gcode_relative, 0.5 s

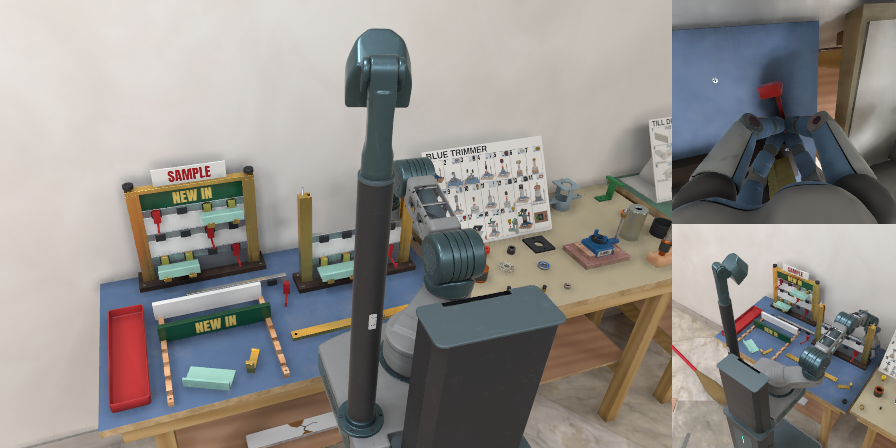R 675 -217 29, -1 -21 -98, -75 -65 15, 3, tips 0 -10 158, 12 0 158, 0 12 158, -10 0 158. Base. Camera -700 415 1096, 80 -24 -55, -28 -96 2

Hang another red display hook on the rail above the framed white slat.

G91 G1 X1.0 Y29.6 Z66.4 A-2.4 B-0.8 C6.8 S0.0
